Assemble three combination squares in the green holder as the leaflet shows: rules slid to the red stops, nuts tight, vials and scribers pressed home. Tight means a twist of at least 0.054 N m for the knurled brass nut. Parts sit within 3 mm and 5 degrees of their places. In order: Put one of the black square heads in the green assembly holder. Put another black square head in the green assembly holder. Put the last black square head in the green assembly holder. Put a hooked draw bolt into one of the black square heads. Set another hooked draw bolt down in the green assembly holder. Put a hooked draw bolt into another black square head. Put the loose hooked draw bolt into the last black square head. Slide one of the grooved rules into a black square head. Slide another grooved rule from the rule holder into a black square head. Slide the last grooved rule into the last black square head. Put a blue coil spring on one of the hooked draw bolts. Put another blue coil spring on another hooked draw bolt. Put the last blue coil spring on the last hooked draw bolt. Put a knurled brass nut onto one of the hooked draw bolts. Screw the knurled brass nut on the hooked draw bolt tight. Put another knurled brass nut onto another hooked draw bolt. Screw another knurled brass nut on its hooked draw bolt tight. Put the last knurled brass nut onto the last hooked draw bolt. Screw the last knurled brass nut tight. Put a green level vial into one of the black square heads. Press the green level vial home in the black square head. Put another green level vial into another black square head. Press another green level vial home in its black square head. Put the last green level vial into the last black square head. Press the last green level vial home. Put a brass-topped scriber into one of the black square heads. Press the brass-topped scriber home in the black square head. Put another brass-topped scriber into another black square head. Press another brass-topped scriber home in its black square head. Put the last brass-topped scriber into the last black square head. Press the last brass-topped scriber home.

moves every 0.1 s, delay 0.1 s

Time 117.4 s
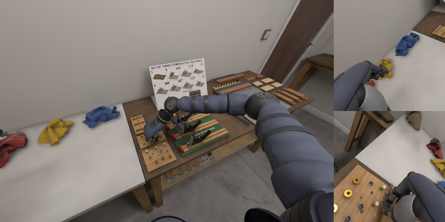C542 R485633337500600500409500458000t514539624i519549625m507544571r490540563l479539557e579567327 L392568287500600500523500403096t515512623i521394624m504394625r487393622l472396602e366555198

Ri500502500
Ri500502500
Ri500502500
Ri500502500
Ri500502500
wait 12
Rt501504499
hold
hold
Rt501503499i500502500
Rt500499499i499505501m500500501r500500501l500500501
Rt501494499i499511501m500500502r500500502l500500502
Rt500492500i498517502m500500503
Ri498512500r500500502l500500502
Rt500497501i498505500
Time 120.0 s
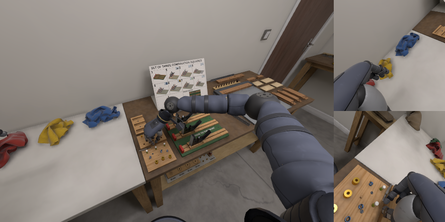C542 R485633337500600499409500458001t514534623i518558626m506544573r490540564l479539558e579567327 L392568287500600500523500403096t515512623i521394624m504394625r487393622l472396602e366555198

R500501500t501500500i499499499
R501504501i500498499
R502508502t501501500i500498499
R502510501t500501500
R501512500i499500500
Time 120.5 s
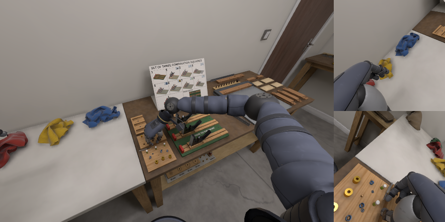C542 R486635337500600499409500458006t515532624i516562625m507544574r491540566l479539559e579568327 L392568287500600500523500403096t515512623i521394624m504394625r487393622l472396602e366555198

R500512500t500501500
R499509500
R497505498
R495502497t500501500
R494500497e495496502
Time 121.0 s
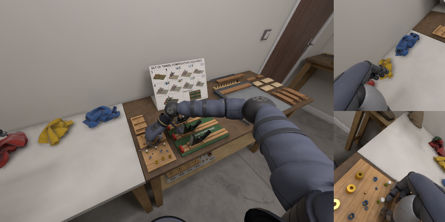C542 R485640337500600499409500458005t515533624i515562625m507544574r491540566l479539559e578571326 L392568287500600500524500403096t515512623i521394624m504394625r487393622l472396602e366555198

R494499497
R493499498
R495500498
R497500499
hold
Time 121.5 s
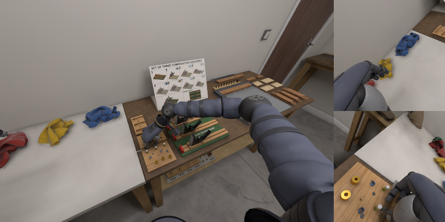C542 R482640336500600499409500458004t515534624i515562625m507544574r491540566l479539559e575570327 L392568287500600500523500403096t515512623i521394624m504394625r487393622l472396602e366555198

hold
R501487500501496500500
R501475500502492500500t500500501
R496479499502485501500
R492491496502479502500
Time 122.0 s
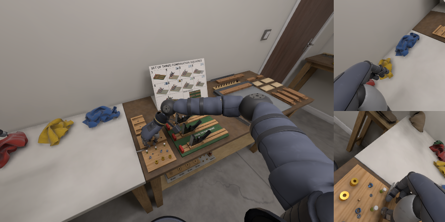C542 R482635335500600501412500452004t515533624i515562625m507544574r491540566l479539559e575568328 L392568287500600500524500403096t515512623i521394624m504394625r487393622l472396602e366555198

R490497496502476502500e478504504
R490498496502475502500e476502504
R490498496502475503500e476502503
R490499496502476503500
R490499497502476503500
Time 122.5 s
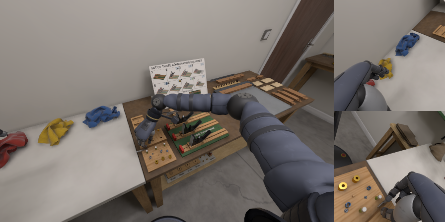C542 R477632333494600504441500419004t515533625i515562625m507544574r491540566l479539559e564569329 L392568287500600500523500403096t515512623i521394624m504394625r487393622l472396602e366555198

R490500497502476503500
R490500496501476503500
R491500496501475503500
R490501497501475503500e472500498
R490501497501476503500e471498498
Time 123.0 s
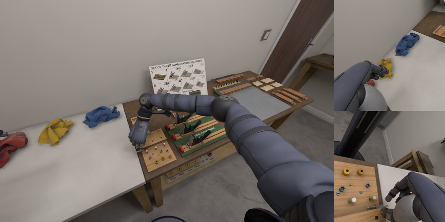C542 R471632331487599502483500401004t515533625i515562625m507544574r491540566l479539559e550572329 L392568287500600500524500403096t515512623i521394624m504394625r487393622l472396602e366555197

R490501497500476504500e473500496
R491503497500476504500e473502495
R492508498500479503500e474503494
R494511499499483502500e476503494
R497508499499490501500e485503496
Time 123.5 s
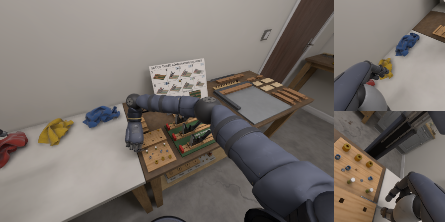C542 R466634330481598495527500404004t515534625i515562625m507544574r491540566l479539559e535572327 L392568287500600500524500403096t515512623i521394624m504394625r487393622l472396602e366555198

hold
hold
R501500500501500500500
hold
R500501500
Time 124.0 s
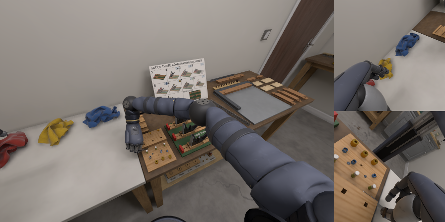C542 R465636329480598492536500407004t515534625i515562625m507544574r491540566l479539559e532573326 L392568287500600500523500403096t515512623i521394624m504394625r487393622l472396602e366555198

R501507500
R502513499500499500500
R501514500
R500511500
R500506499
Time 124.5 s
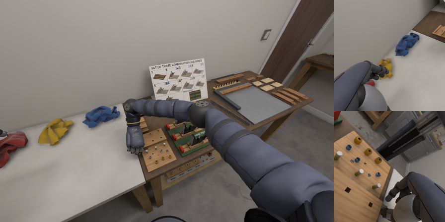C542 R465640329481598493537500407004t515534625i515562625m507544574r491540566l479539559e531575326 L392568287500600500524500403096t515512623i521394624m504394625r487393622l472396602e366555198

hold
R500500500
hold
Rt500506499i500498500
Rt500507499i500497500
hold
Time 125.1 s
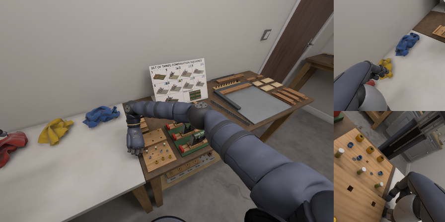C542 R465642329481598493536500407003t515534625i515561625m507544574r491540566l479539559e531576325 L392568287500600500524500403096t515512623i521394624m504394625r487393622l472396602e366555198

Rt500504500i501497500
Rt500503500i501497500
Rt500503500i501497500
Rt500501500
Rt500504499i500497499
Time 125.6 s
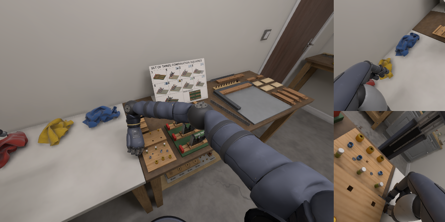C542 R465642329481598493536500407000t515541624i516558626m507544574r491540566l479539559e531576325 L392568287500600500524500403096t515512623i521394624m504394625r487393622l472396602e366555198

Rt501508497i501492497m500500497r500500497l500500498
Rl501500497
Rt501509497i501492497m500500497
Rt501508497i501492497m500500497r500500497l501501497
Rm500500497
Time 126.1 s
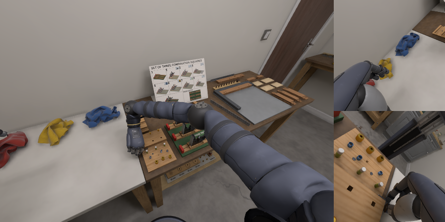C542 R465642329481598493536500407000t515542624i516556625m507544571r491540563l479539557e531576325 L392568287500600500524500403096t515512623i521394624m504394625r487393622l472396602e366555198

R501497500m500500497r500500497l500500498
R501494499m500500497r499500497l500500498
R501490499
R501487499m500500497r500501497l500501498
R500486499
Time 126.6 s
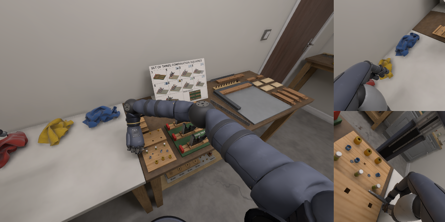C542 R465639329481598493537500407000t515542624i516556625m507544567r490540559l479540553e532575326 L392568287500600500523500403096t515512623i521394624m504394625r487393622l472396602e366555198

R500487499m500500497l500501498
R501491499
Rm500501498r499501499l500501499
R500500500
hold
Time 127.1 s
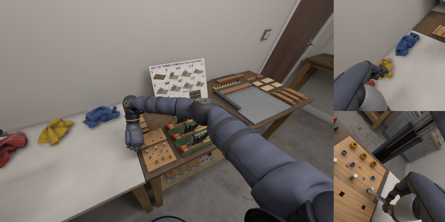C542 R465634329481598493536500407000t515542624i516556625m507545563r490542556l478542551e533573327 L392568287500600500524500403096t515512623i521394624m504394625r487393622l472396602e366555198

R500499500r500502499
R504491502e504491503
R510481506
R520476512500502500500
R528476518500506500500
R533479520499511499500
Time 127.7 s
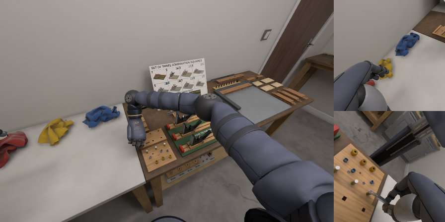C542 R470627331480598493535500406000t515542624i516556625m507545563r490543555l478542551e538568329 L392568287500600500524500403096t515512623i521394624m504394625r487393622l472396602e366555198

R533483520499515499500e537490505
R532487519499517499500e540491502
R532488519499518499500e539493500
R533489520499518499500
R534490521499518499500
